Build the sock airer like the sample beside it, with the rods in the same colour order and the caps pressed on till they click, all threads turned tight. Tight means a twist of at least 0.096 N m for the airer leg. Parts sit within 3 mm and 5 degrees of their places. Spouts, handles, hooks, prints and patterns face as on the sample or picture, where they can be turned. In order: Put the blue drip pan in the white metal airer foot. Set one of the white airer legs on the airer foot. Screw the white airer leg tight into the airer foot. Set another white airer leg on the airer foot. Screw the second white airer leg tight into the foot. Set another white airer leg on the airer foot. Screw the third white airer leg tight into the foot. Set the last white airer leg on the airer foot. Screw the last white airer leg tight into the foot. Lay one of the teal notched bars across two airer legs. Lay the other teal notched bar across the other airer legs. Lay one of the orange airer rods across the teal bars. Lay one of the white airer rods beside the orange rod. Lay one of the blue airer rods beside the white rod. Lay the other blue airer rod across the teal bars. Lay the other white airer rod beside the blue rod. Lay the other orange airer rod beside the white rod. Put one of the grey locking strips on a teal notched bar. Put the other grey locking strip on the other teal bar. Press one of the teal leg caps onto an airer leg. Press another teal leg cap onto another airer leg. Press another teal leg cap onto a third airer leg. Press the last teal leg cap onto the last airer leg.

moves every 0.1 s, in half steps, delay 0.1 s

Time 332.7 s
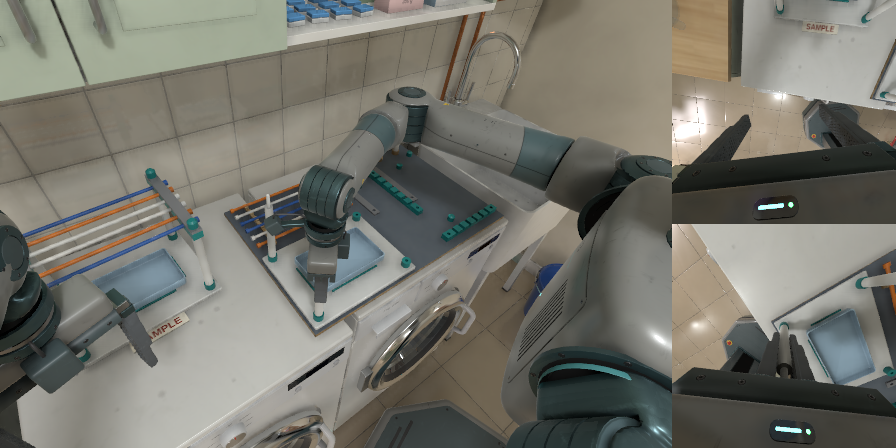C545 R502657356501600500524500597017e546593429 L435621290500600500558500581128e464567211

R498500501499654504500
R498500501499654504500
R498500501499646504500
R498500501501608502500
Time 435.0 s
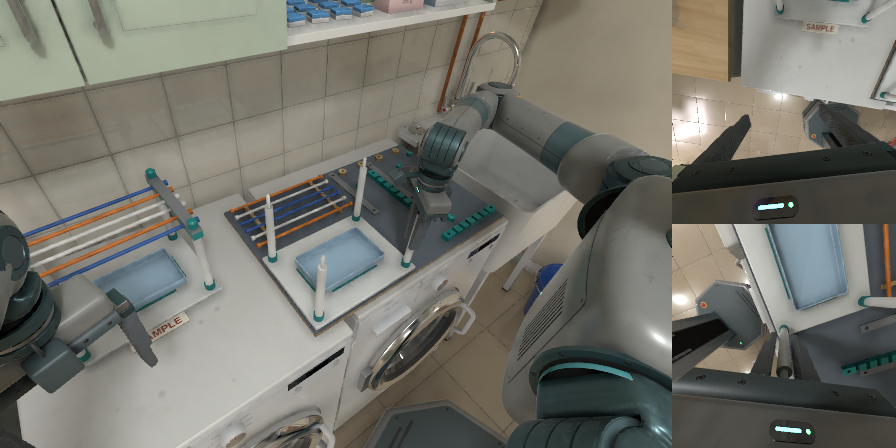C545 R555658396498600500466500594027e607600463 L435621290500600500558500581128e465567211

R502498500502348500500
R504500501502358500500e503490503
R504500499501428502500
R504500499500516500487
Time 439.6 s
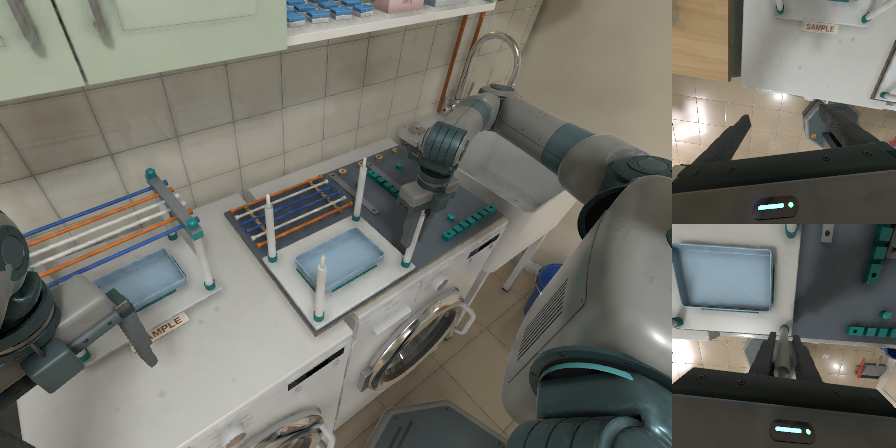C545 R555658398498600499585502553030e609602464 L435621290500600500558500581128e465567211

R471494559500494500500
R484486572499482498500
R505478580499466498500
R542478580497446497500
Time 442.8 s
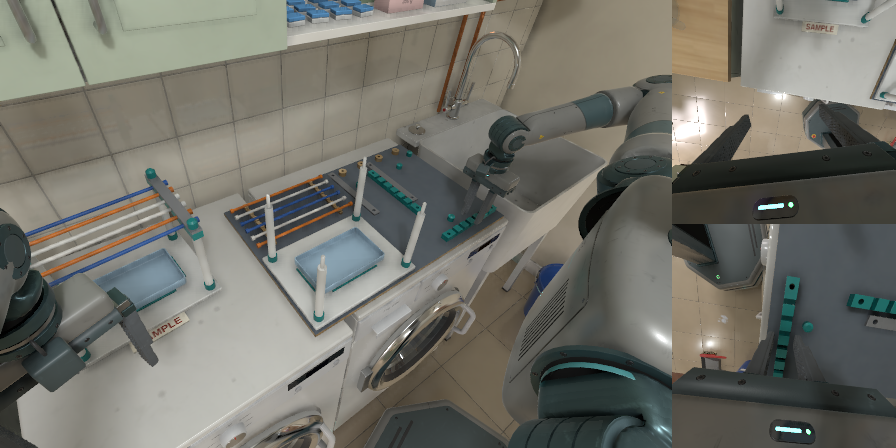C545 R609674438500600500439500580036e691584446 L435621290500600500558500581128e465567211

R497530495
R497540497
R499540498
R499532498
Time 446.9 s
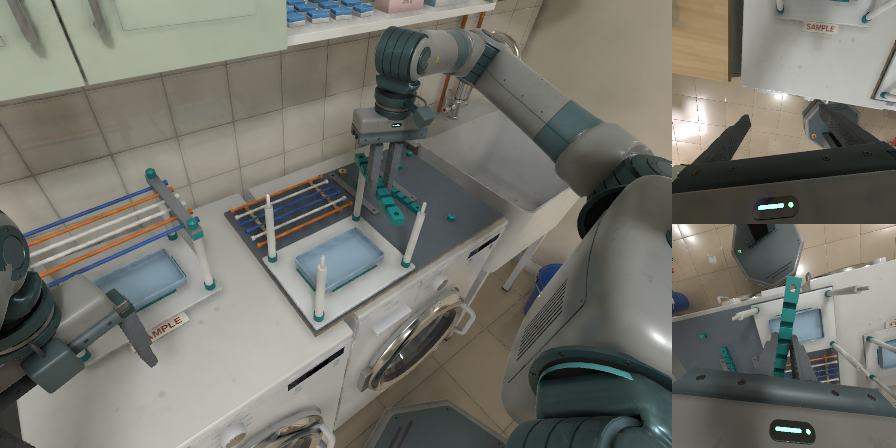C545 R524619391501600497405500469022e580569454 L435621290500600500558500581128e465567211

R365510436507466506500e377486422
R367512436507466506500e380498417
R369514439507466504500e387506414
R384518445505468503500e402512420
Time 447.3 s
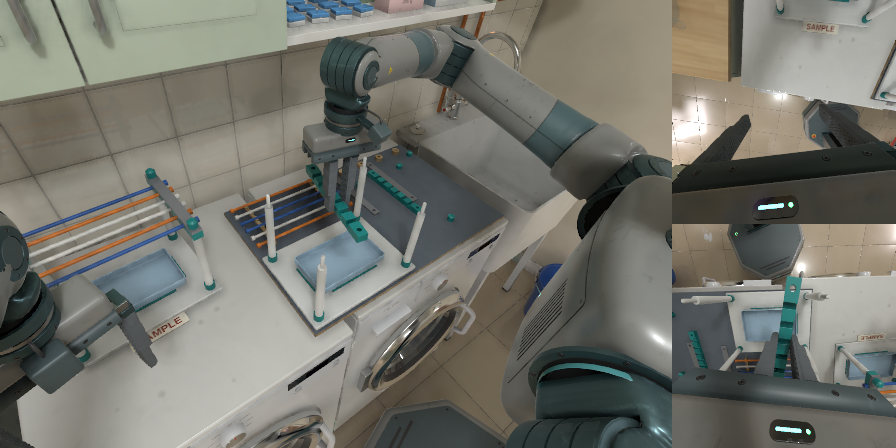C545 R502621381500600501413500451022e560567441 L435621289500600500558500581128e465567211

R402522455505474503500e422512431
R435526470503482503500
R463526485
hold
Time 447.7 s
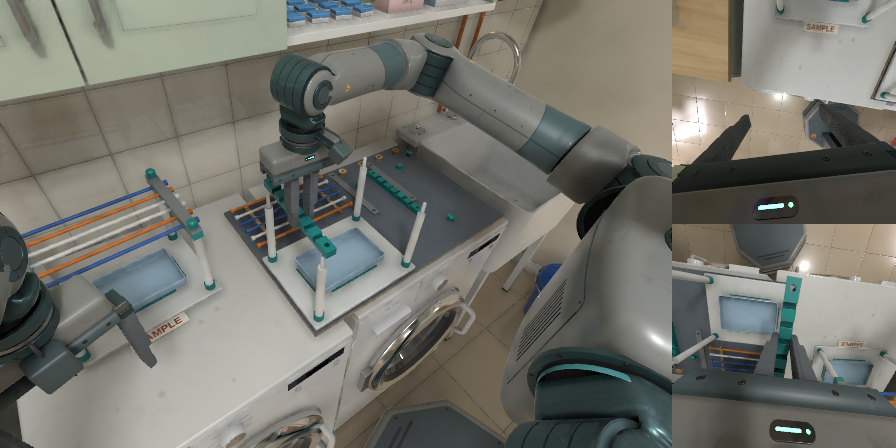C545 R489624374499600503419501441022e550568432 L435621289500600500558500581128e465567211

R496510499500498502500
hold
hold
hold
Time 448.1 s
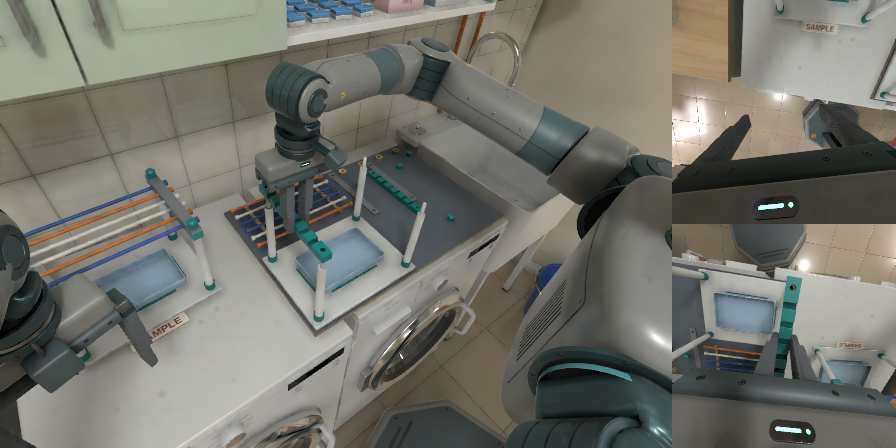C545 R488626374498600503420500440022e550569432 L435621290500600500558500581128e465567211

R504498501
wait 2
R505498503
R507498504
hold
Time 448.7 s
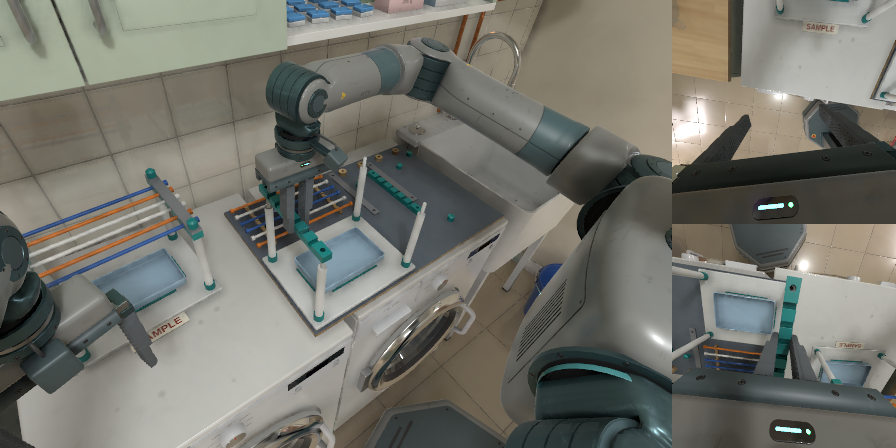C545 R489626374498600503420500440022e550569432 L435621290500600500558500581128e465567211

hold
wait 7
R504498499
R505502497500498500500
R505506495
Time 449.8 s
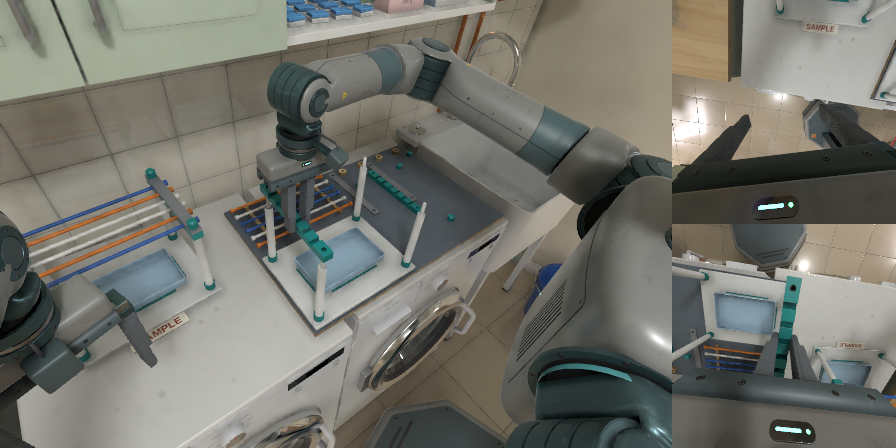C545 R489626374498600503420500441022e550570432 L435621290500600500558500581128e465567211

R505514495498498500500
R505526497
R504534499
R504538499
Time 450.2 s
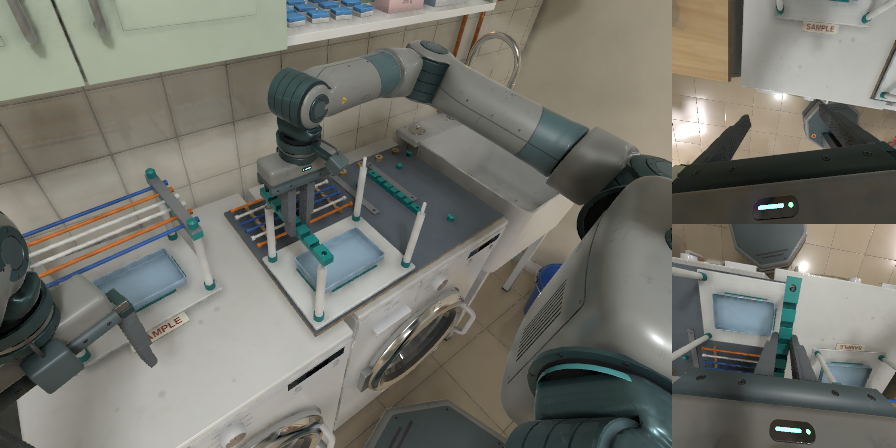C545 R489629374499600502420500440022e550572432 L435621290500600500558500581128e465567211

R504536499
R504524499
hold
hold
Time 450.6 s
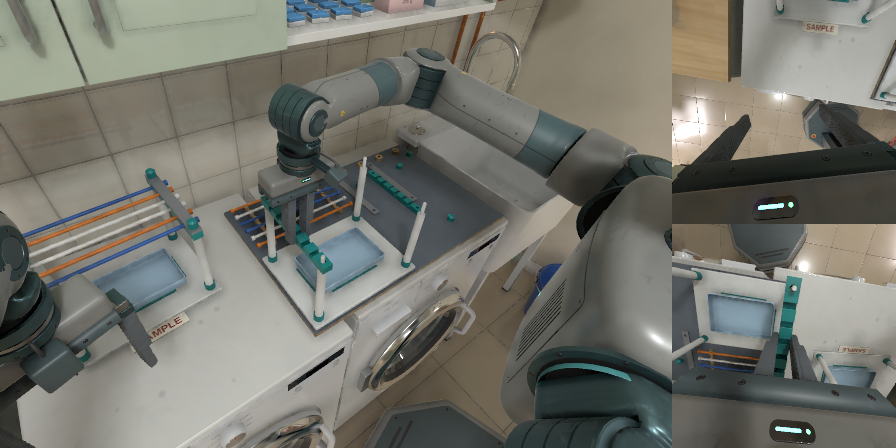C545 R489634374499600502420500440022e550575433 L435621290500600500558500581128e465567211

hold
R504498501
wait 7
R504498501500500500510
hold
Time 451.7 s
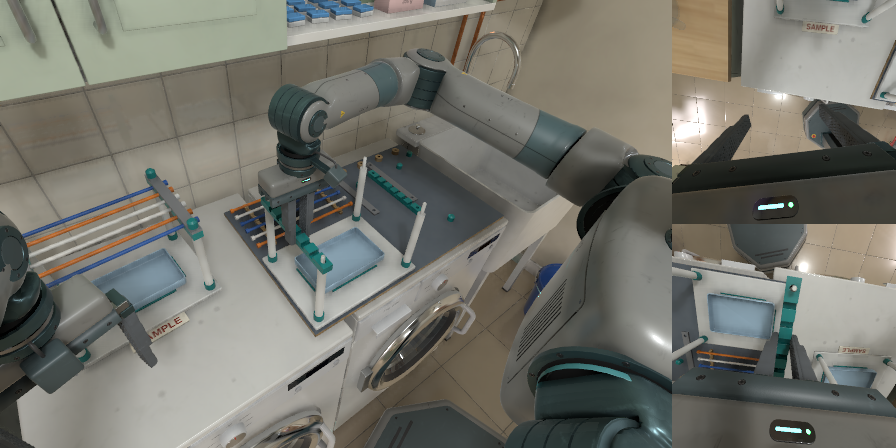C545 R489634374499600501420500440022e550575433 L435621290500600500558500581128e465567211

hold
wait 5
R502498499
hold
hold
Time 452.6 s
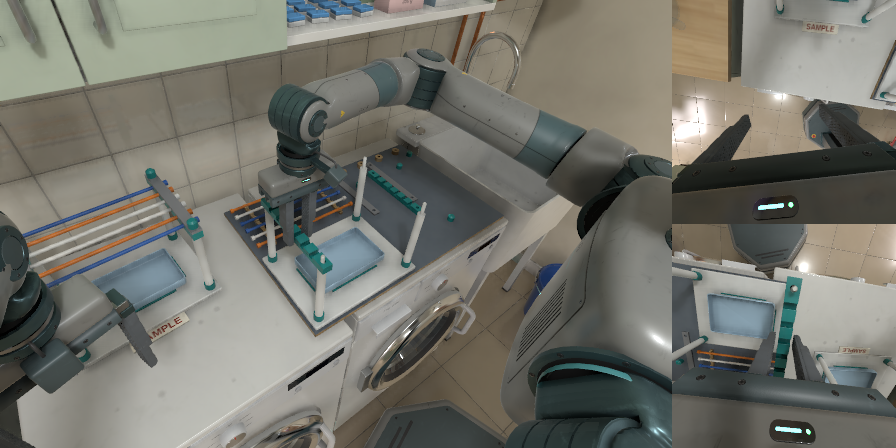C545 R489634374499600501420500440032e550575433 L435621290500600500558500581128e465567211

hold
R502496500
R502488499
R504478499
R511468505
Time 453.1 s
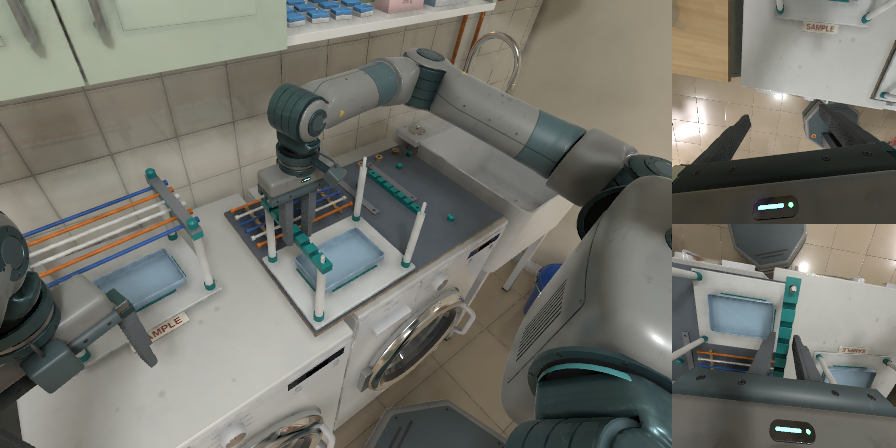C545 R489633373499600501420500440032e550574432 L435621290500600500558500581128e465567211

R519462515
R538466538500498502500
R559476560
R580492584
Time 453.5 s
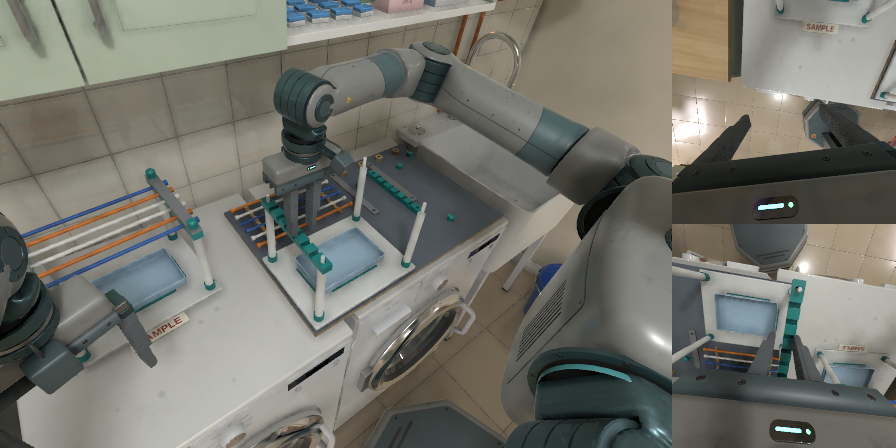C545 R493628378498600501420499439032e554572437 L435621289500600500558500581128e465567211

R593508599
R598522605498498500500
R597534606
R598542605
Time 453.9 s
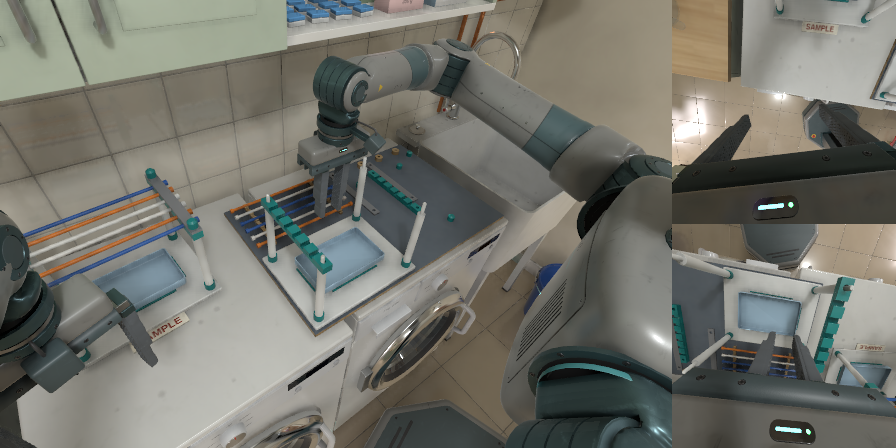C545 R507630394498600501421498439032e571575450 L435621290500600500558500581128e465567211

R598546605500498498503e622536565
R598548605e626532558
R597550606500498498500e630532551
R597550606e632532543
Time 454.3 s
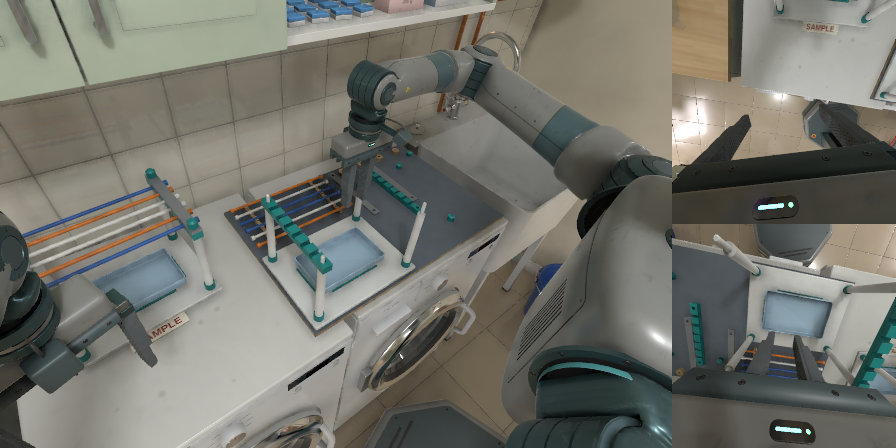C545 R522638410498600500422499438035e592581460 L435621290500600500558500581128e465567211

R595550608
R592550609
R588552610
R583552613
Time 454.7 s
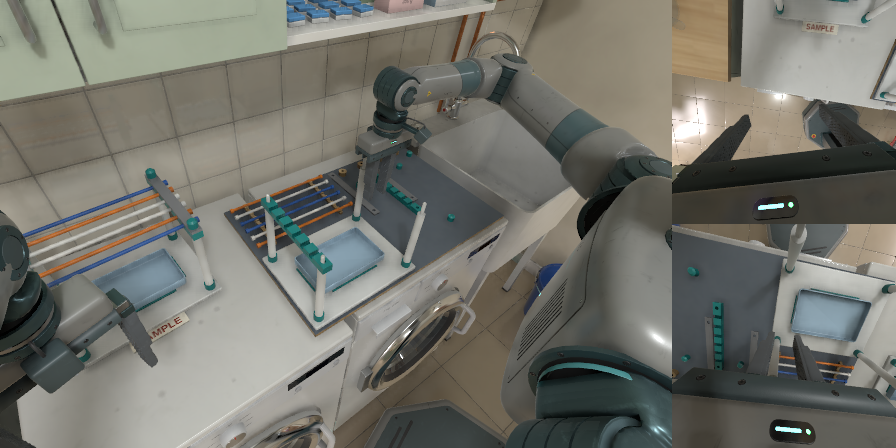C545 R537646428498600500422499438035e614586466 L435621290500600500558500581128e465567211

R578556616
R575556620500502498500
R572558619e597518497
R567562620500504498500e586516494
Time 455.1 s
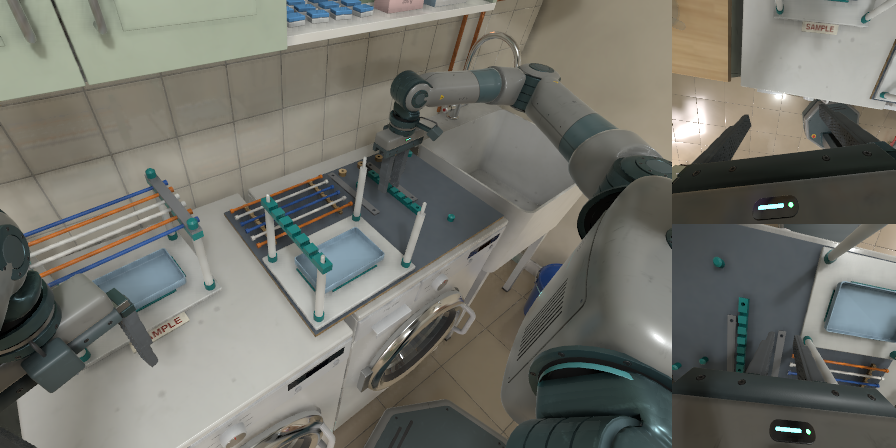C545 R548655446499600500421499438035e632590466 L435621290500600500558500581128e465567211

R564564617e572514493
R556568607500504498500e557514494
R547566592e543516494
R534558564
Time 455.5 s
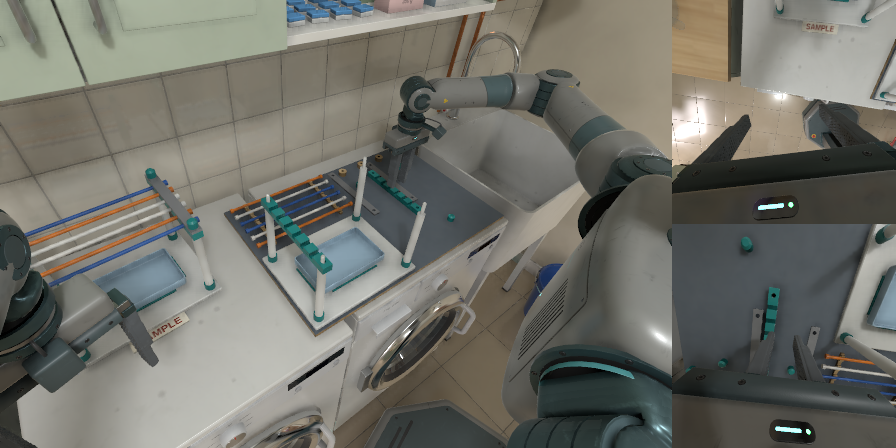C545 R557666464500600499420499440035e642592465 L435621290500600500558500581128e465567211

R520544536
R509528515
hold
R502504500502502500500
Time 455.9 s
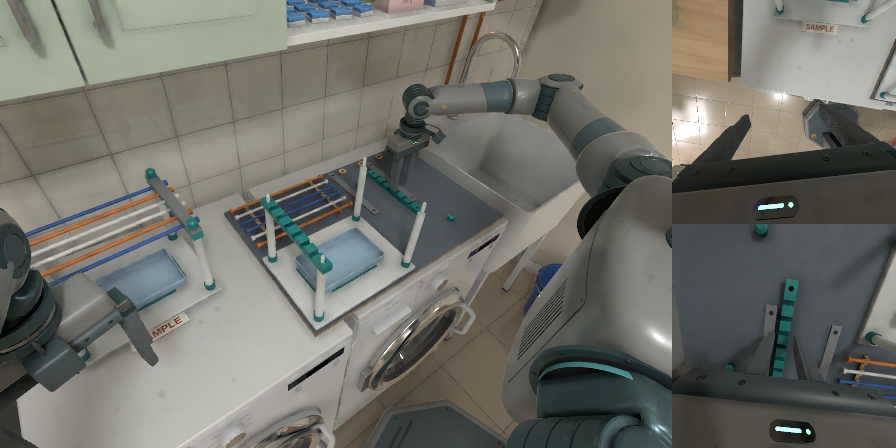C545 R560672468500600499420500440035e644594465 L435621290500600500558500581128e465567211

hold
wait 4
R500498498
R499498498
hold
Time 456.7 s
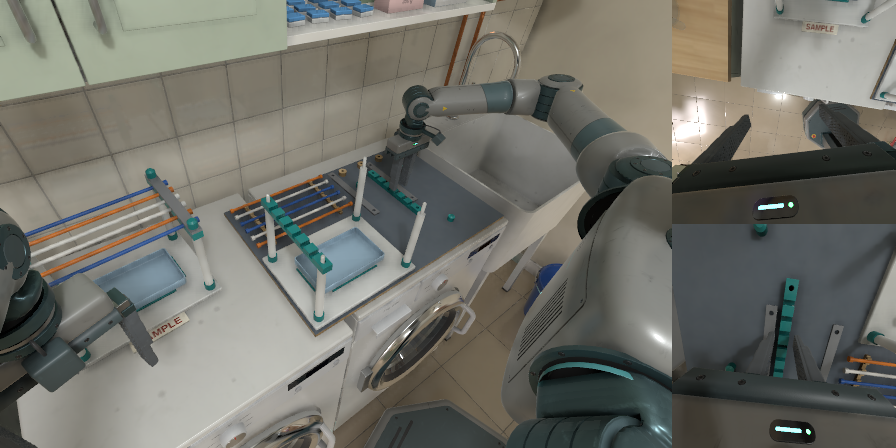C545 R559672468500600500420500441035e644594465 L435621290500600500558500581128e465567211

hold
hold
hold
R502504499
R503514497
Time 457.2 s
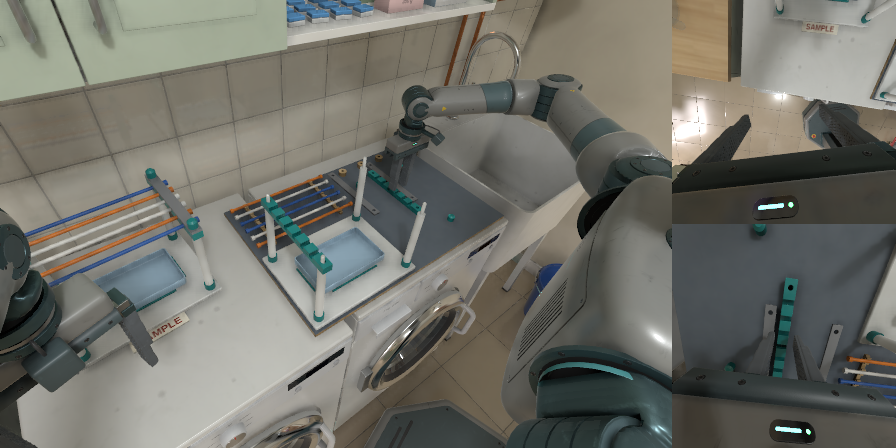C545 R559672468500600500420500441035e644594465 L435621290500600500558500581128e465567211

R503530497
R503542497
R502542499
R502532499
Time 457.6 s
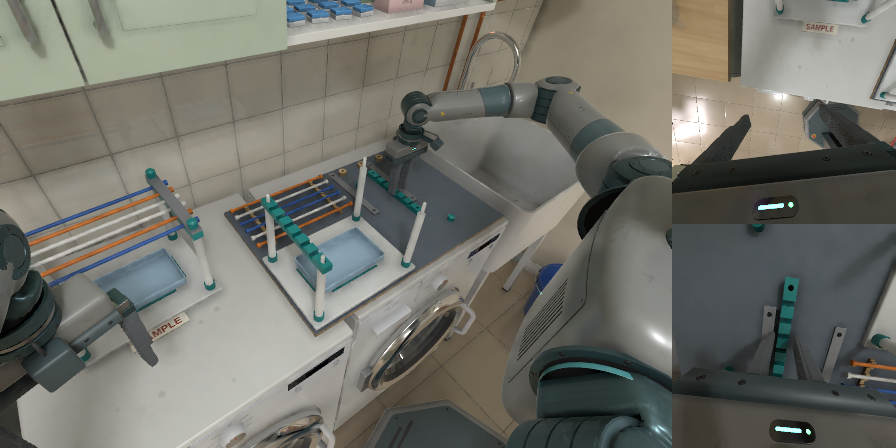C545 R559678468500600500420500441035e643596465 L435621290500600500558500581128e465567211

R502518499
R502508499
hold
hold
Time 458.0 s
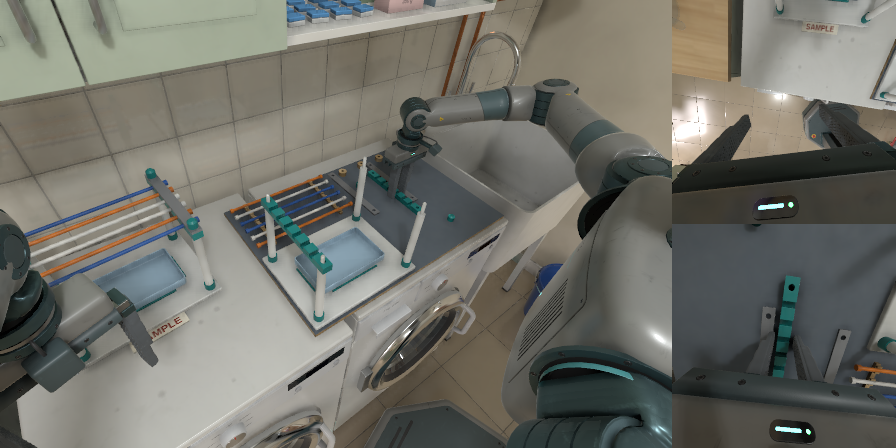C545 R559680468500600500420500441035e643597465 L435621290500600500558500581128e465567211

R502504499500500500484
hold
hold
R500504498500500500495
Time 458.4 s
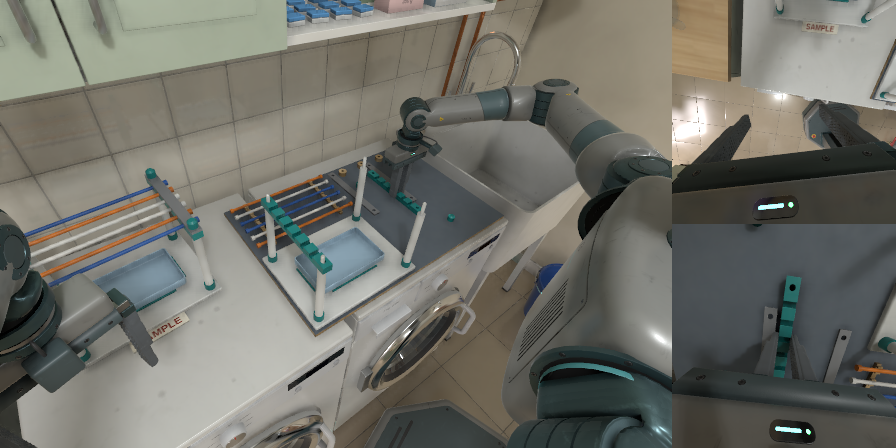C545 R559680468500600500420500440022e643597465 L435621290500600500558500581128e465567211

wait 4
R502492499
R501478496
R499452487
R494424474
R490404450
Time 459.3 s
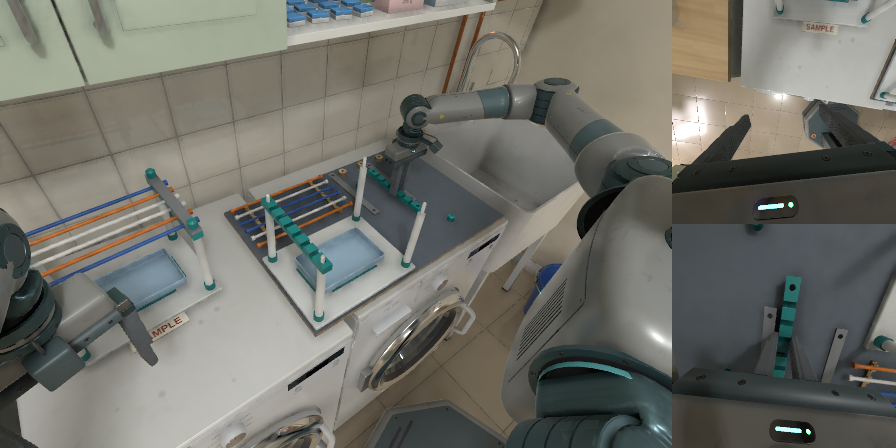C545 R559675467500600500420500441022e643595465 L435621290500600500558500581128e465567211

R484394430
R479390417502502500500
R477390408e461460507
R478390406
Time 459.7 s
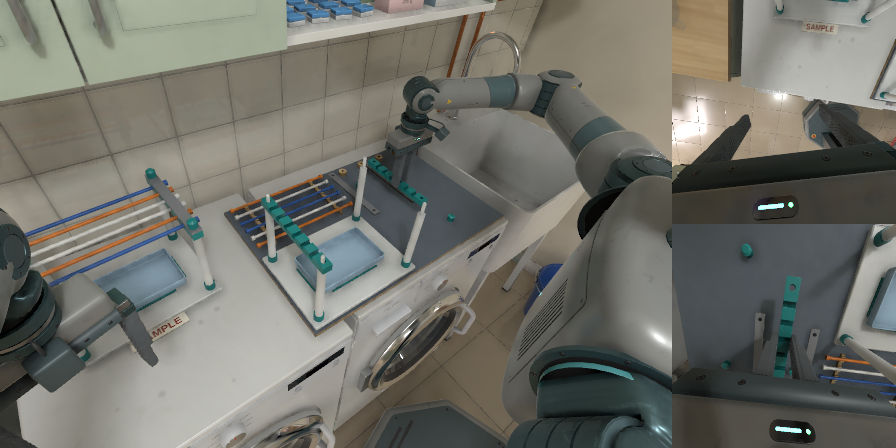C545 R556658455500600501419501441022e641591465 L435621290500600500558500581128e465567211

R478392404500502500500
R479394402500502500500
R479394402
R477394400502502500500
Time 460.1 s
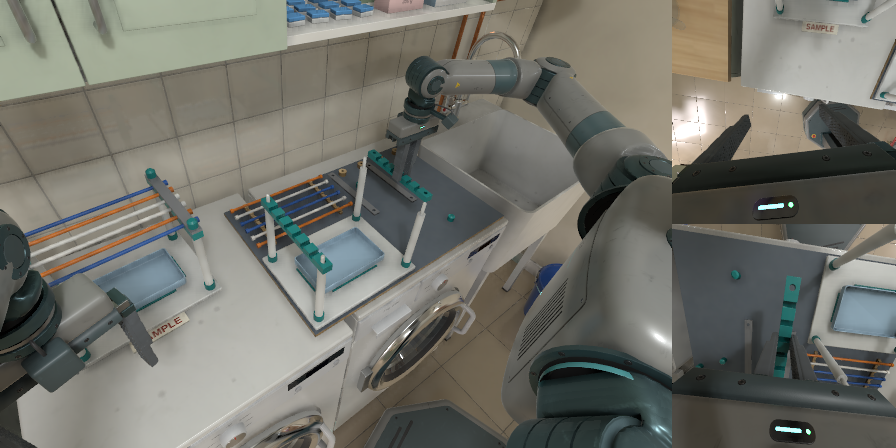C545 R552641440499600502419501442022e632584466 L435621290500600500558500581128e465567211

R477396400
R472406398502500500500e409440492
R469418402500498500500
R468442412500496500500
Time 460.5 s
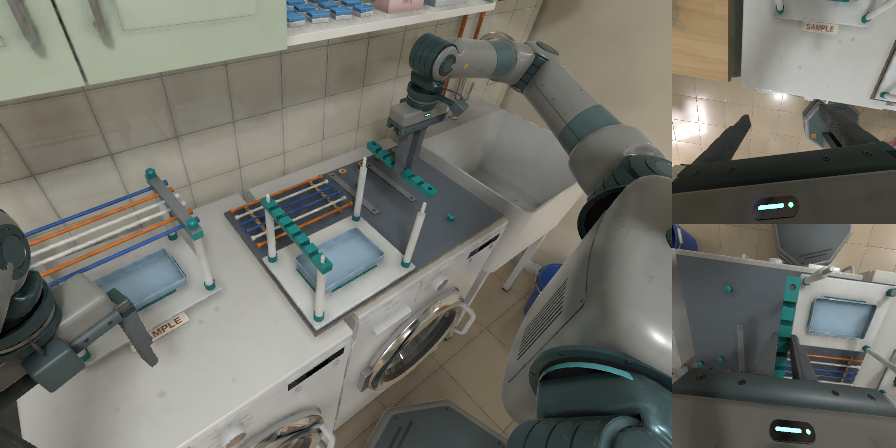C545 R547626424499600504418501442022e619575466 L435621290500600500558500581128e465567211

R470466429
R479492452
R488508472
R497512489
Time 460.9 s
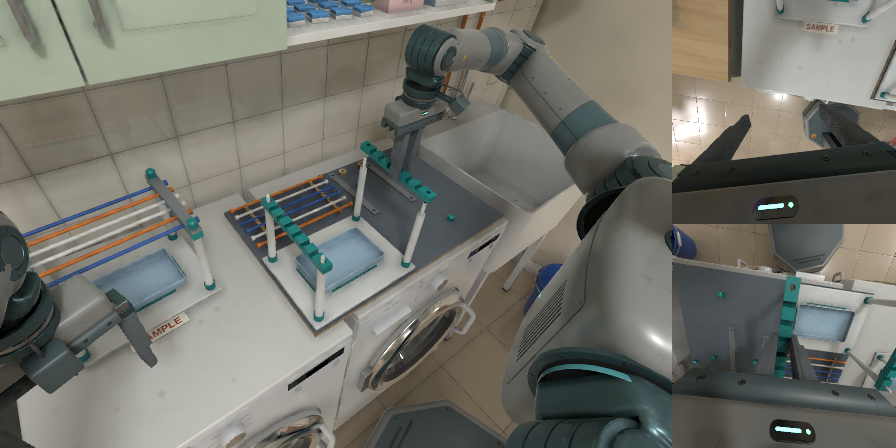C545 R543623415499600503419501441022e609572464 L435621290500600500558500581128e465567211

hold
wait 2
R502500499
hold
hold
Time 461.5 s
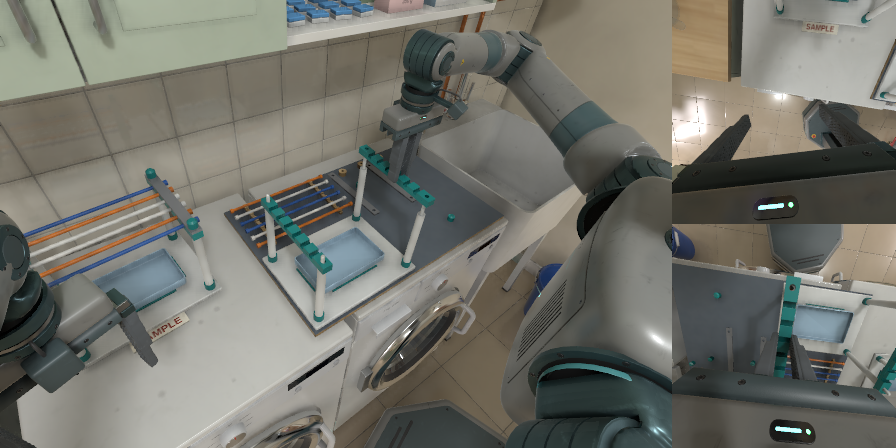C545 R543624414499600503419501441022e609572464 L435621290500600500558500581128e465567211

R504500501498498500500
R504504501
R504510501
R504518501498500500500
R502530500
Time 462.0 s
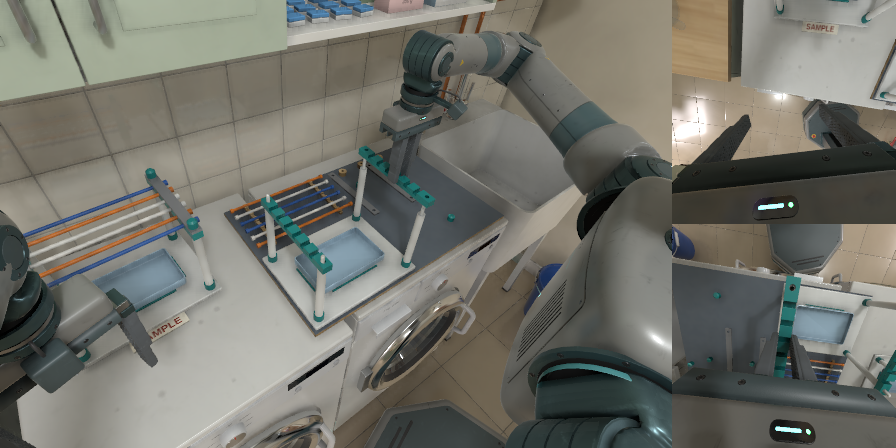C545 R543625414499600502420501440022e609574464 L435621290500600500558500581128e465567211

R502538500
R502540499
R502536499
R502524500
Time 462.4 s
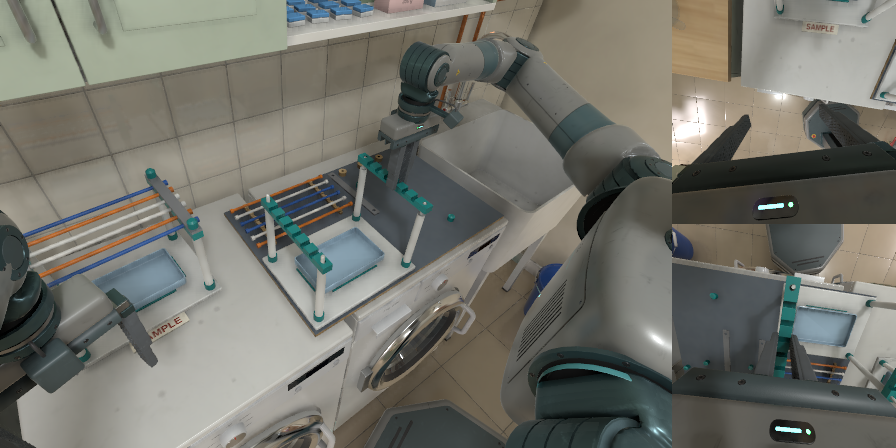C545 R543631414500600502420501441022e610577465 L435621290500600500558500581128e465567211

R504512501
hold
hold
R502498500500500500500
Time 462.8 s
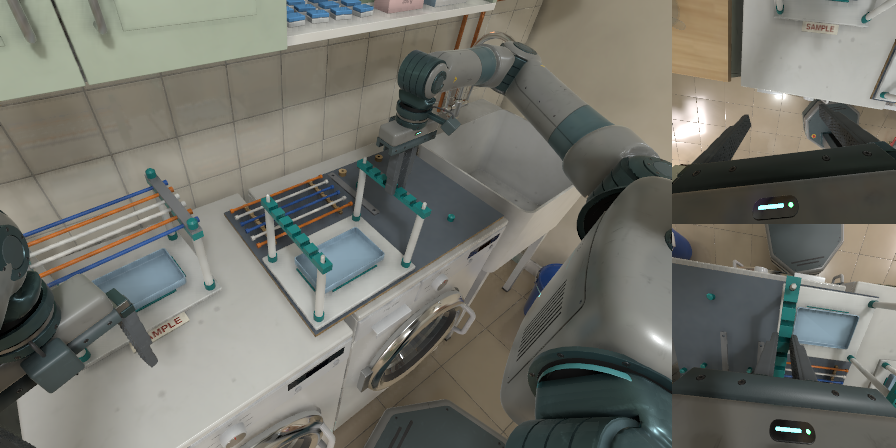C545 R543633414500600501420501441022e610578465 L435621290500600500558500581128e465567211

hold
hold
hold
R502498499500500500510
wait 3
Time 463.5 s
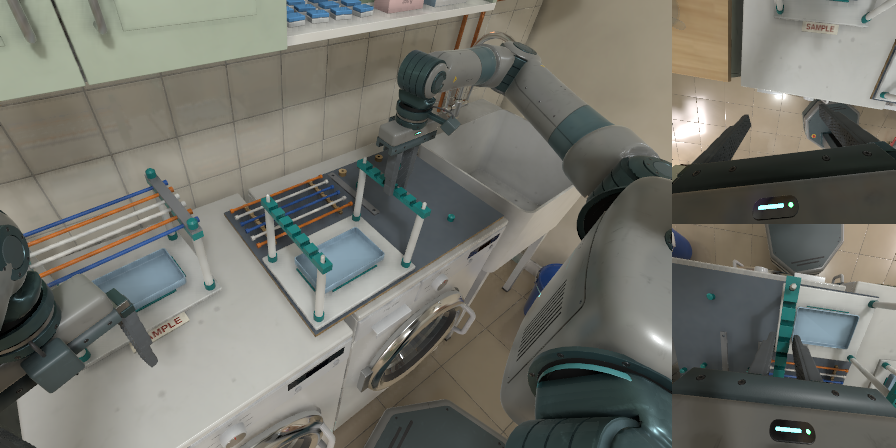C545 R543633414500600501420501441032e610578465 L435621290500600500558500581128e465567211

hold
R504500501
R504500501501500502500
hold
R504500501
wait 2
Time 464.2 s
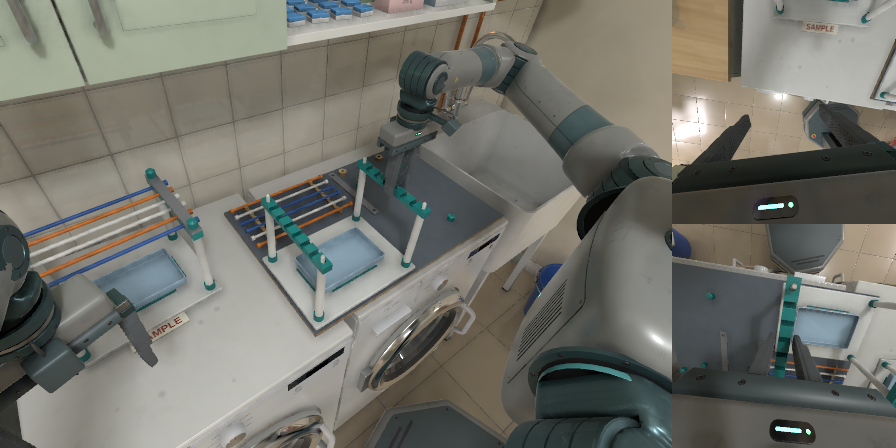C545 R543633415499600502420500441032e610578465 L435621290500600500558500581128e465567211

R504488499
R502478499
R494464499500506500500
R482458500500516500500
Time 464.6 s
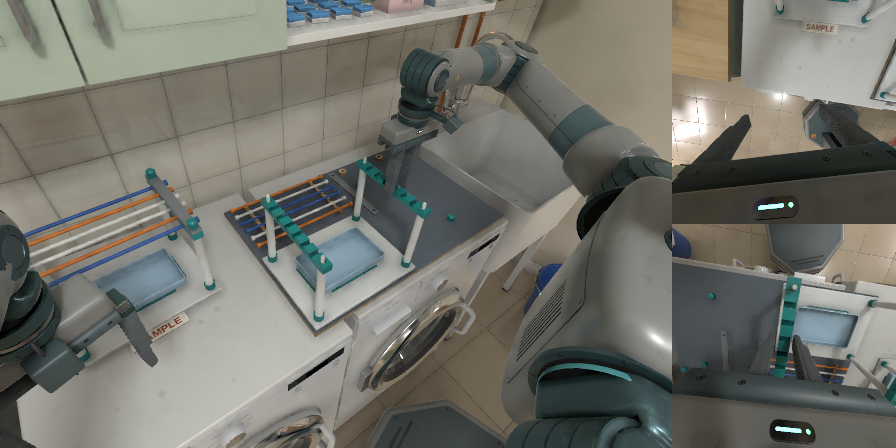C545 R543631415499600502419500441032e610577465 L435621290500600500558500581128e465567211

R454462501500538500500
R425478504501560502500
R401506510501582502500
R390534518501596504500e422508481
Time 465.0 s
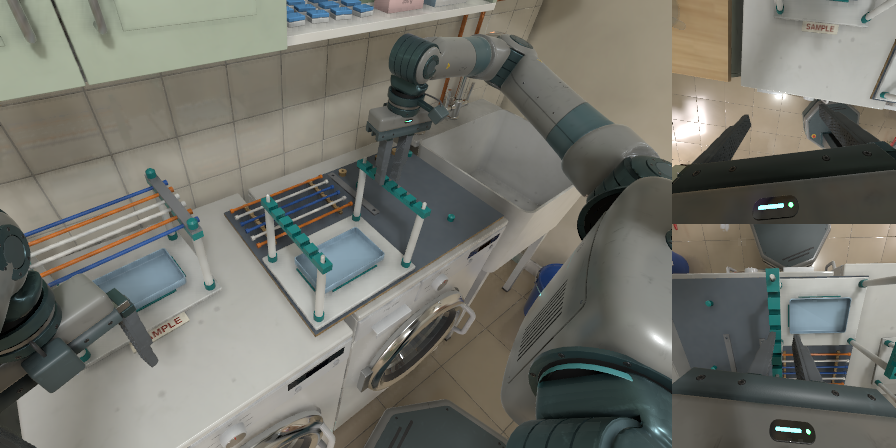C545 R533627415499600502406500465032e601574463 L435621290500600500558500581128e465567211

R393562531499602504500e432522483
R403582544499604504500
R412596555499602504500
R419602562499600504500
